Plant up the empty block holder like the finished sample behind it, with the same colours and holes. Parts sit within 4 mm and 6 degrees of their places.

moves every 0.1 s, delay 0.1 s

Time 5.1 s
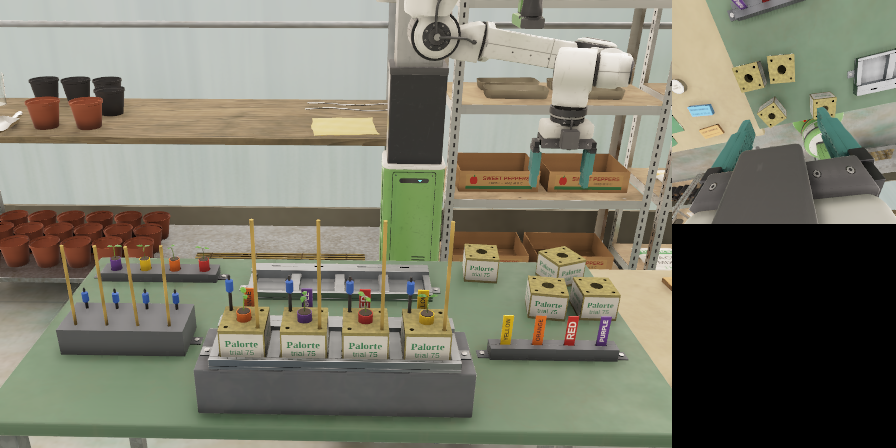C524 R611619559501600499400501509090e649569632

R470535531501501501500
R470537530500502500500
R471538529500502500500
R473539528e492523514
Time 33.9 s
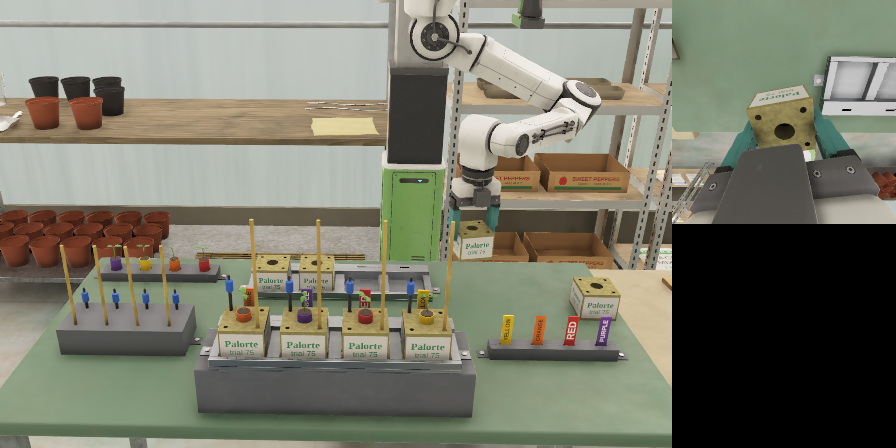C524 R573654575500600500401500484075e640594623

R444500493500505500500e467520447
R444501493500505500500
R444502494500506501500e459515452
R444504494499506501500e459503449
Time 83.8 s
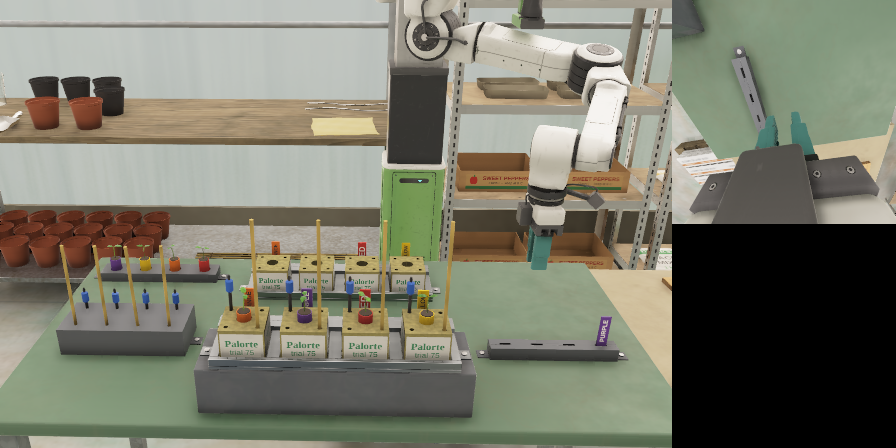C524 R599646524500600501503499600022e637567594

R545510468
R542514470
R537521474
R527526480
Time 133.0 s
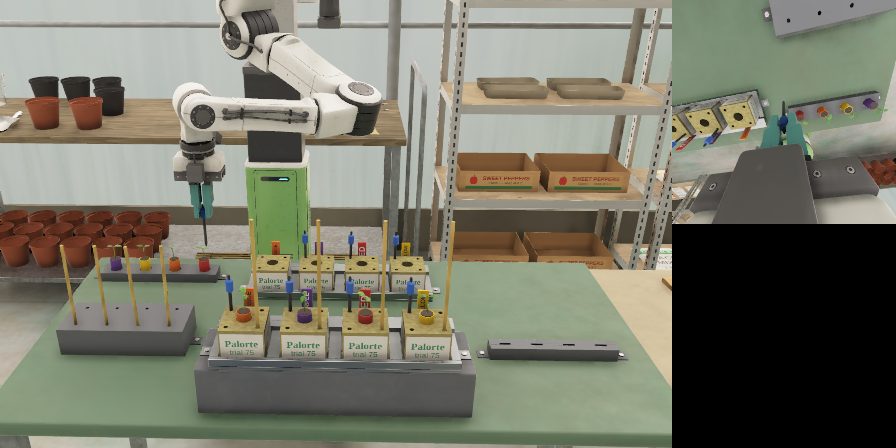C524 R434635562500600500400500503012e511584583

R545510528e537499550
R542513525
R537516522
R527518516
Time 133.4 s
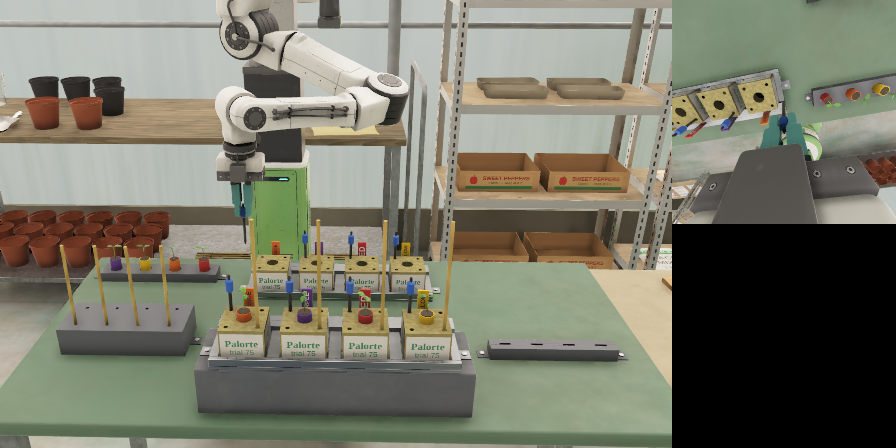C524 R452640573500600500400500503012e527584604

R515519509
R507516504
R502509501
R500503500
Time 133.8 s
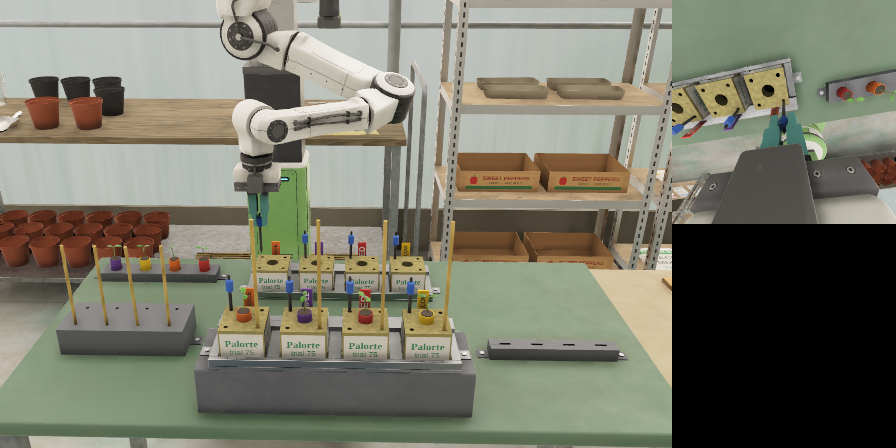C524 R458647577500600500400500503012e531586616

hold
R500500500
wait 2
R500501501
R500503502
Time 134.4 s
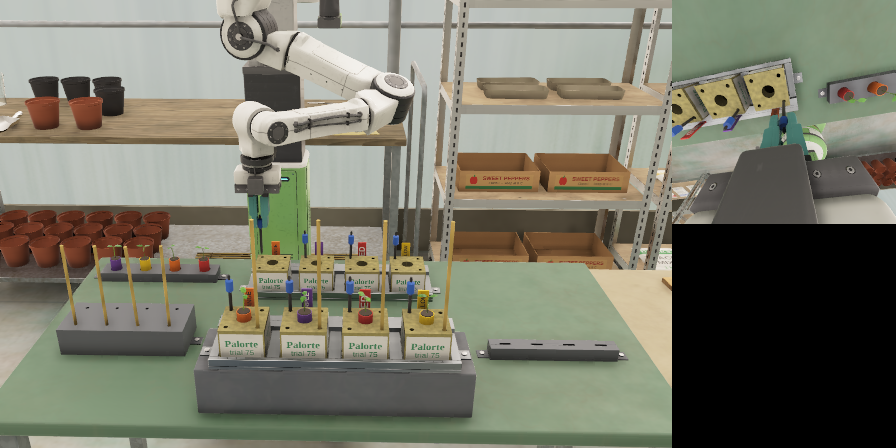C524 R458648577500600500400500503012e531586616

R500504502
R500503502
R500503502
R500504501
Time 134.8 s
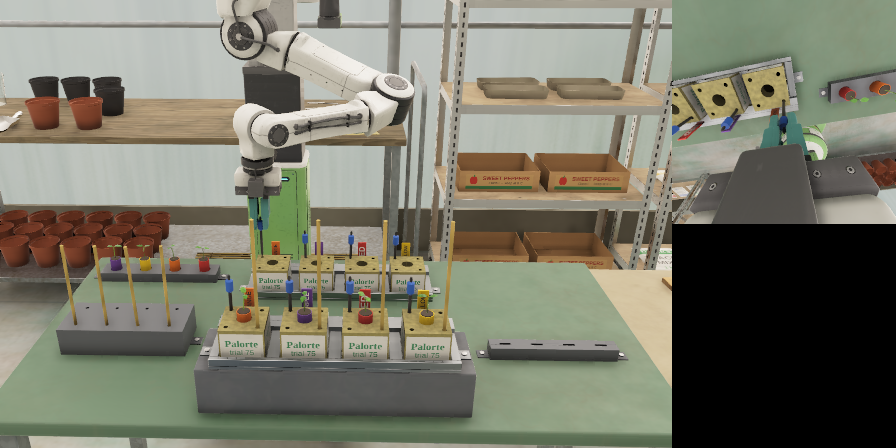C524 R458649577500600500400500503012e531587617

R500505500
R500506500
R500506501
R500506500
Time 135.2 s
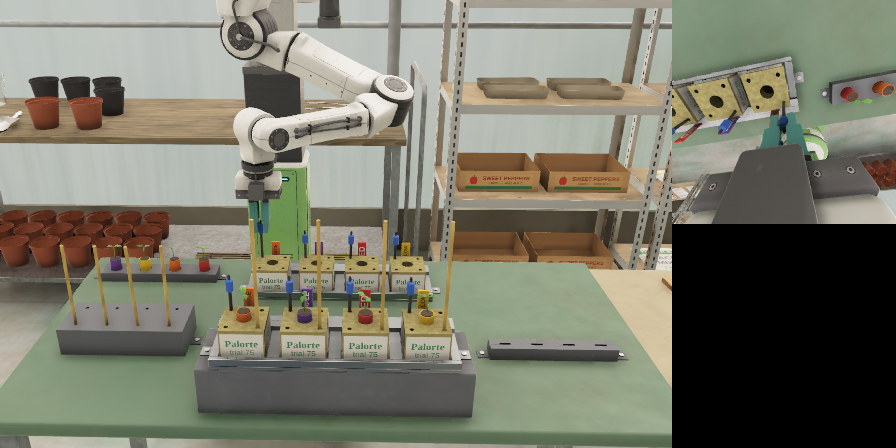C524 R458652578500600500400500504012e531588617

R500505500
R500505500
R500505500
R500506500
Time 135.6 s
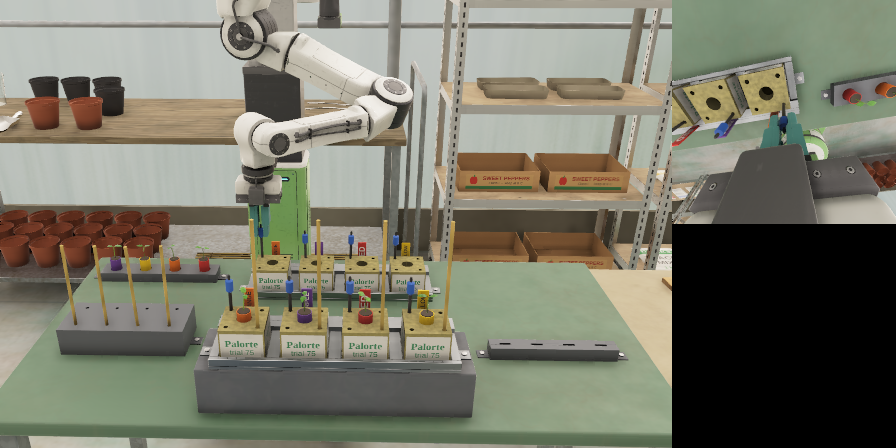C524 R458654578500600500400500503012e531589618

R500506500
R500505500
R500505500
R500505500
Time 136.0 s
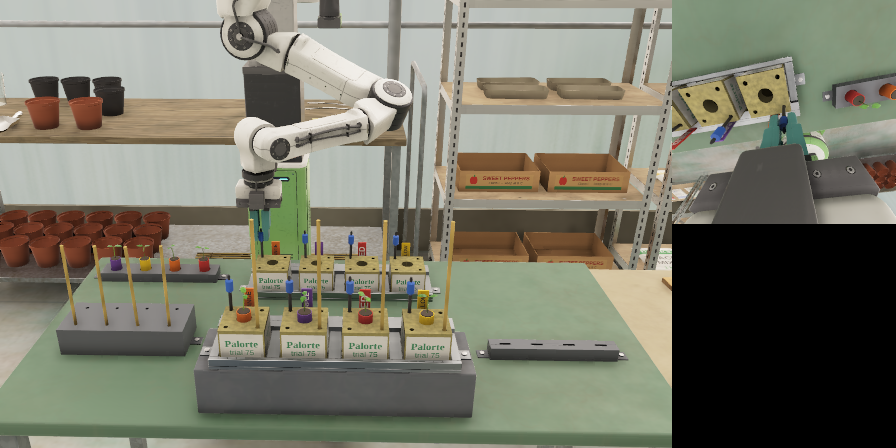C524 R458657577500600500400500503012e530591618

hold
R500501501
hold
hold
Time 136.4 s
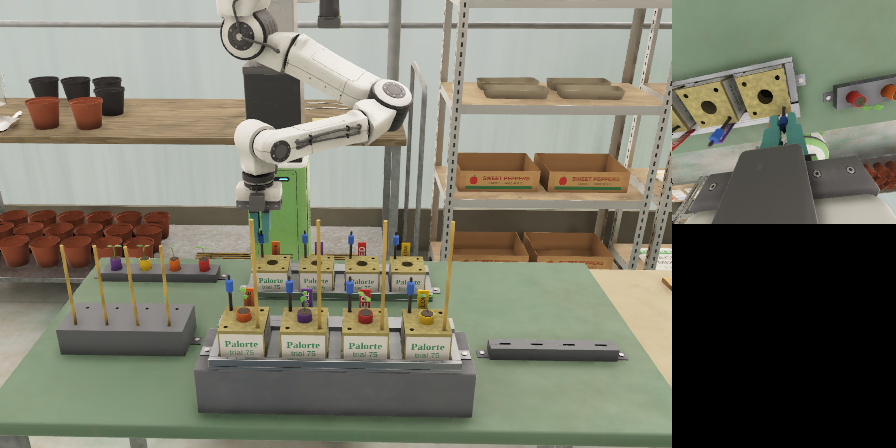C524 R458658577500600500400500503012e530591618

R500500500
hold
hold
hold
R500500500500500500526
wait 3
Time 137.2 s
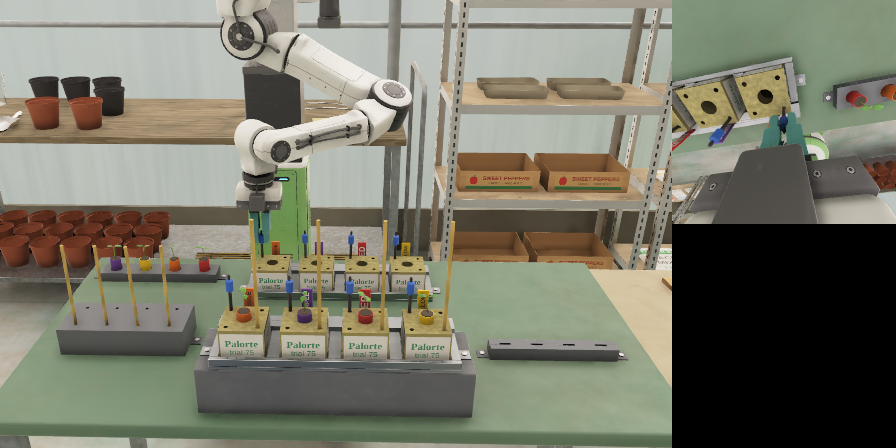C524 R459658577500600500400500503012e530591618

hold
hold
hold
hold
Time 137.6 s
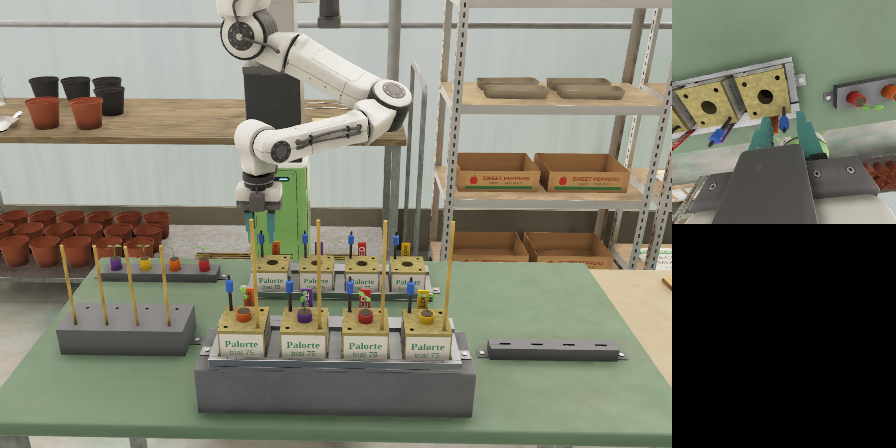C524 R459658577500600500400500503038e530591618

R500495501
R499483501
R499472500
R498468499
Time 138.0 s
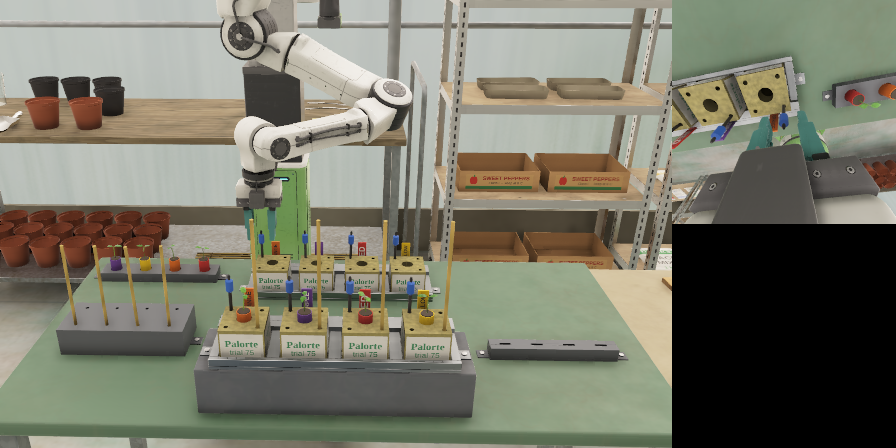C524 R458655578500600500400500503038e530590618

R495473498500502500500
R487484496500507500500
R481495494500513500500
R481500496500517500500
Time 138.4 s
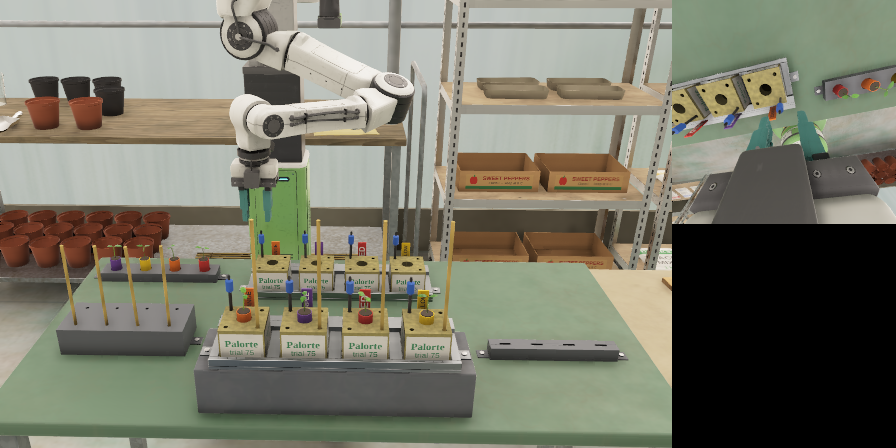C524 R456644577500600500400500508038e530586613

R483502497500519500500
R484503498500519500500
R483504499500519500500e491495479
R483504500500519500500
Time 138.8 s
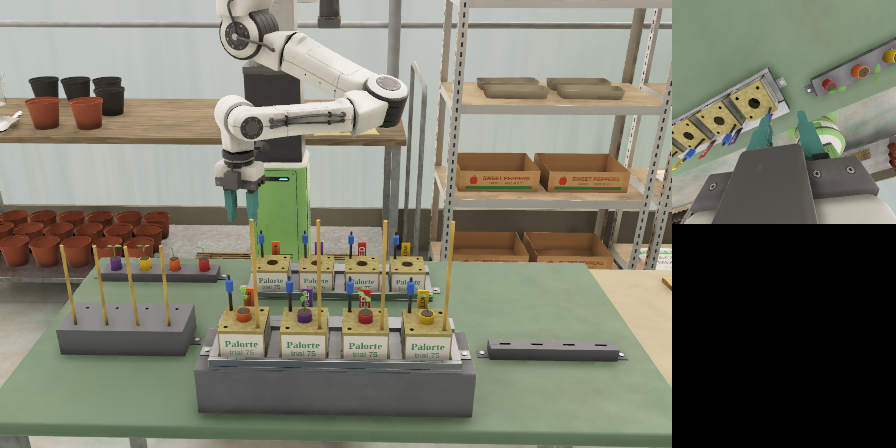C524 R448645575500600500406500534038e526585603

R484504501500519500500
R484504501500519500500
R485505502500520500500
R485506503500520500500
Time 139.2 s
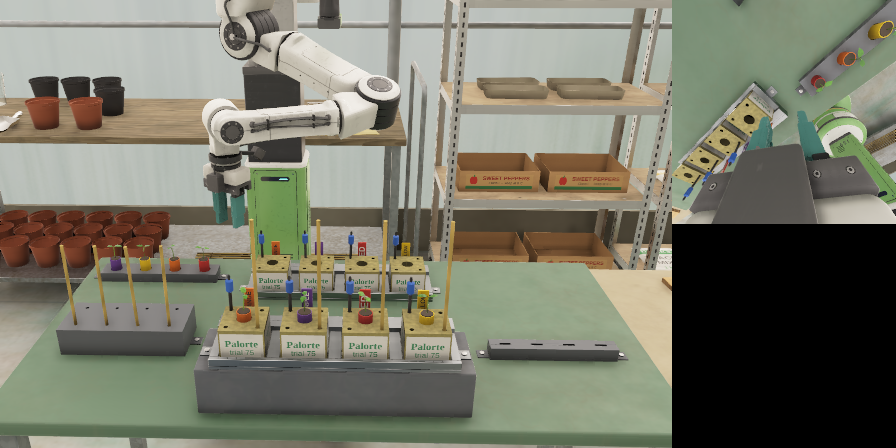C524 R441646575500600500419500559038e521584595

R485506504500519500500
R485506504500519500500
R485507504500519500500
R486507505500519501500
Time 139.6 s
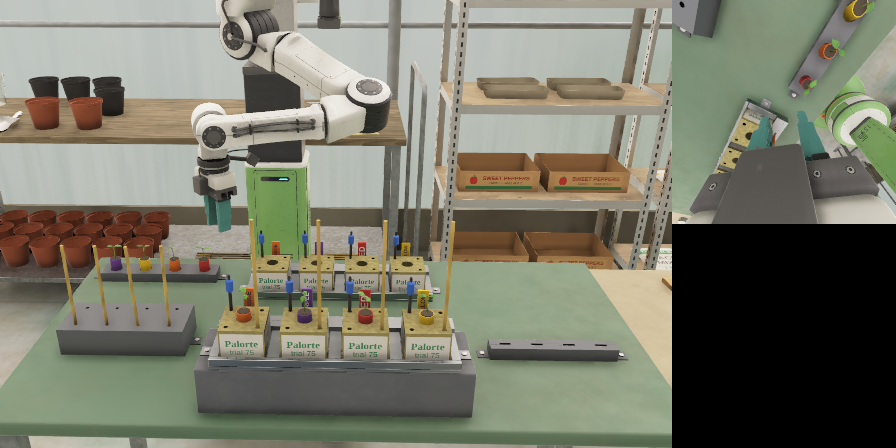C524 R435649577500600500440500580038e516584588

R486507506500519501500
R487508506500519500500
R487509506500519500500e487497486
R488509507500520500500
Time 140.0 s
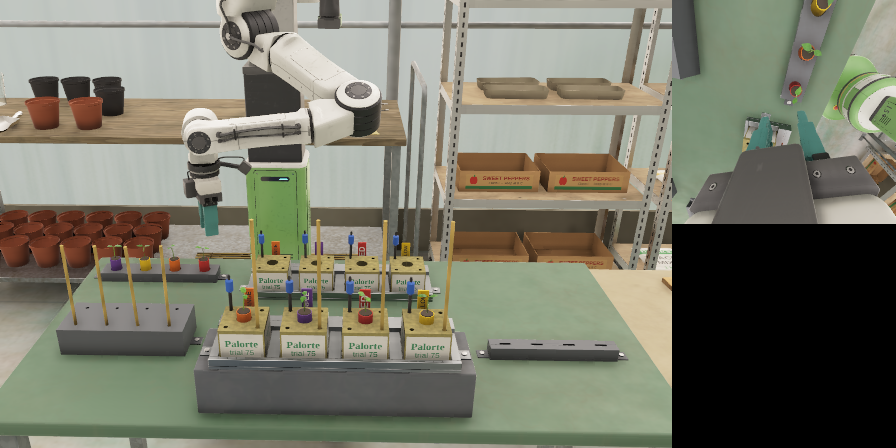C524 R429653579500600500464500593038e511584583

R490511507500518500500
R493514506500514500500
R495514504500510500500
R497509502
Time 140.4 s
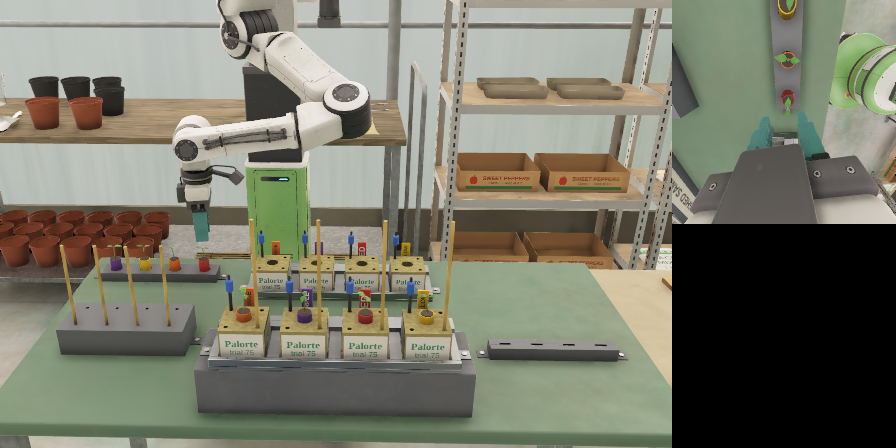C524 R425658582500600500490500599038e506584579

R499504501
hold
hold
R500500500
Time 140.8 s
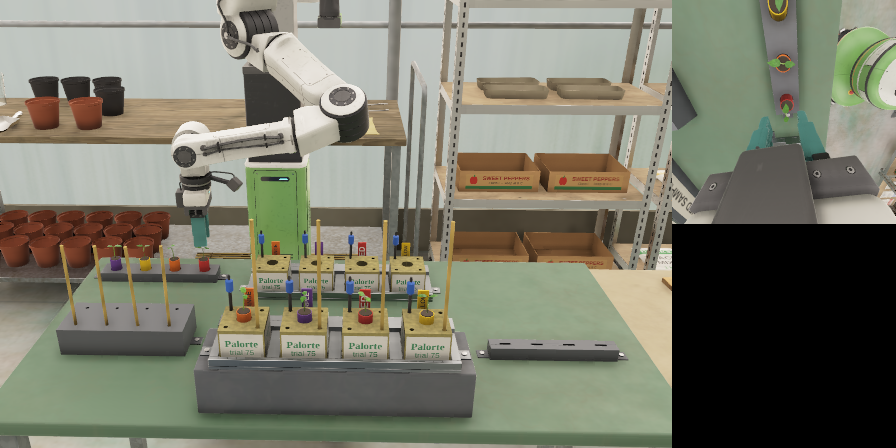C524 R424660582500600500494500600038e505585578

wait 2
R500507503500501500500
R499516505500503500500
R499525504500504500500
R499530502500504500500
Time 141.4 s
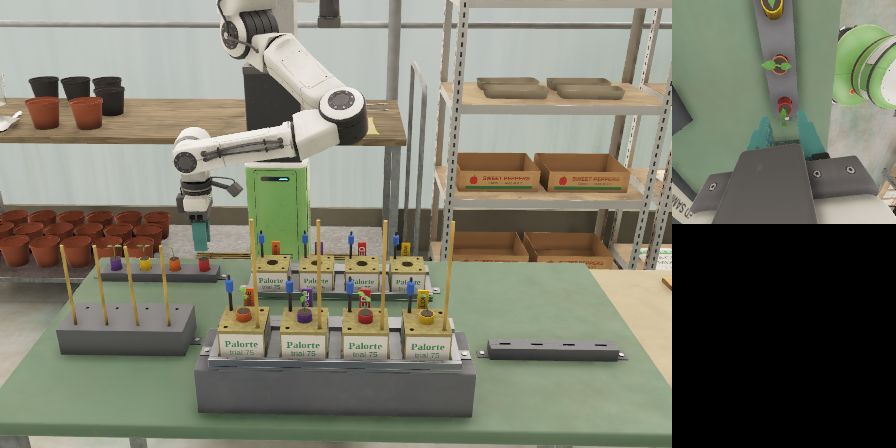C524 R424665584500600500497500600038e504587579

R500526501
R500518500
R500509500
hold
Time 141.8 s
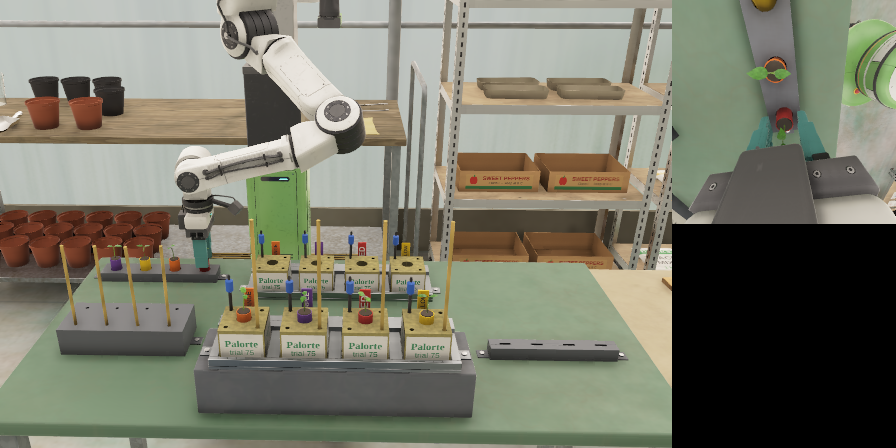C524 R424675584500600500499500600038e503592580

hold
hold
R500500500500500500483
hold
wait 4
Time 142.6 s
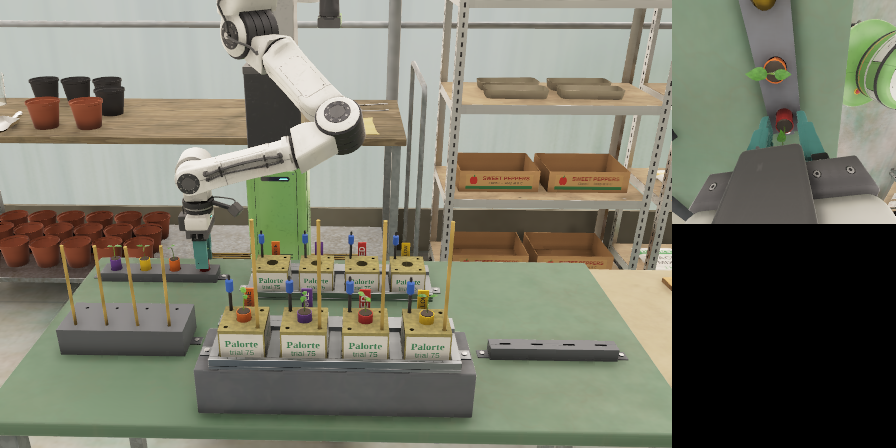C524 R424675584500600500499500600032e503592580

hold
hold
R500492500
R500479500
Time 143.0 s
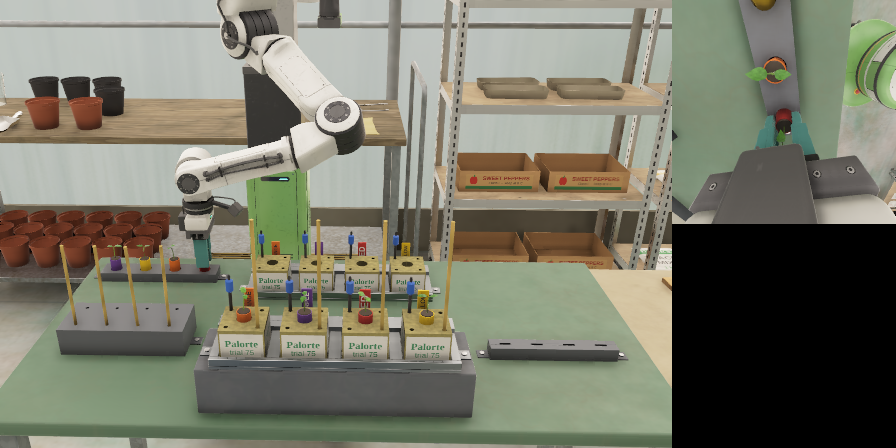C524 R424675584500600500499500600023e503592580

R500464500
R500452500
R508448499e513469496
R521452497500501500500e524462505
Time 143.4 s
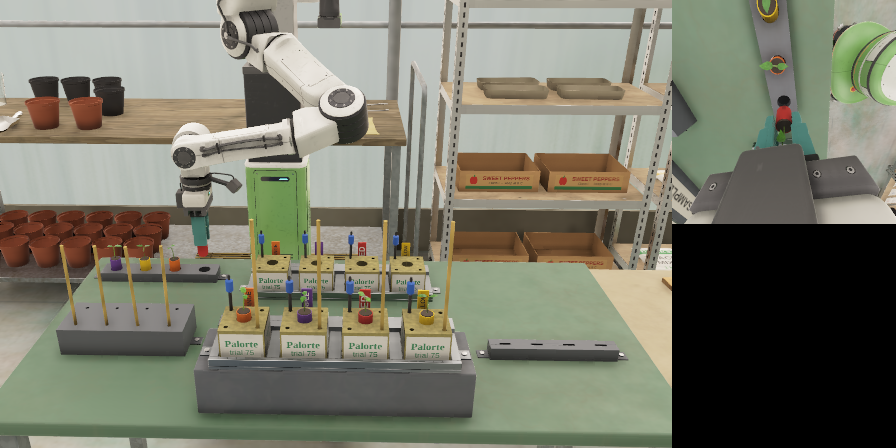C524 R424659584500600500499500600023e504586578

R535460494500502500500
R545468493500503500500
R551475493500503500500e546474548
R553481492500503500500e545488559
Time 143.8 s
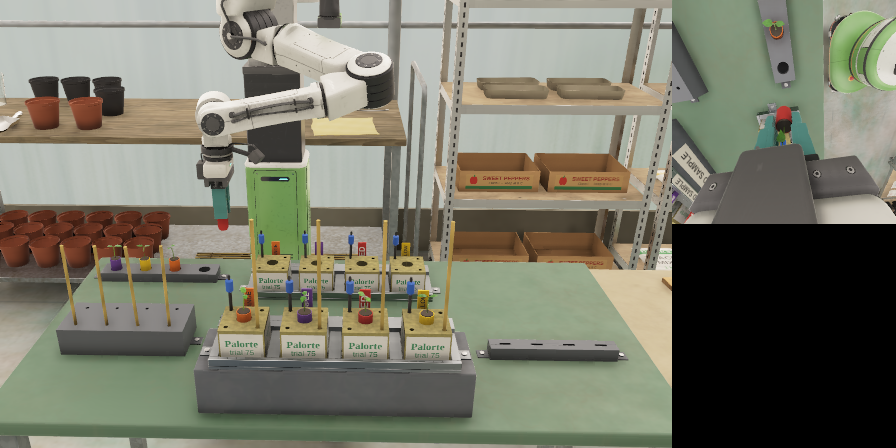C524 R440643581500600500503500600023e518570585

R554484491500503500500e538499564
R555486491500504500500e530504565
R555489492500504500500e523504562
R556491491500503499500e517495553
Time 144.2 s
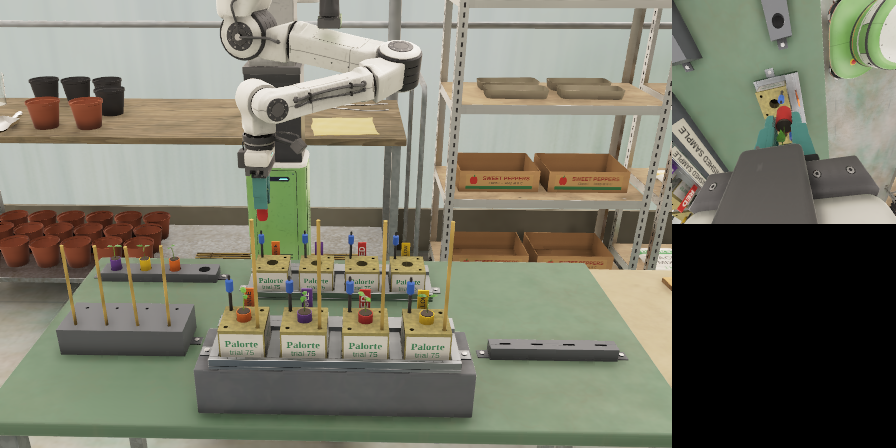C524 R463636577499600500508500600023e535567612

R555492491500503499500e513486545
R556493491500504500500e509483540
R556496491500504500500
R556498491500503500500
